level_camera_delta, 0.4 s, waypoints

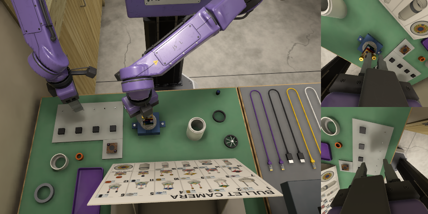R -283 675 376, 0 100 0, -41 0 91, 50. L -59 684 326, 0 100 0, -86 0 -52, 21. Base. Camera 796, 0 89 46, 100 0 0

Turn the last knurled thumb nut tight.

R500500500 L500501500500545500479 B500500500
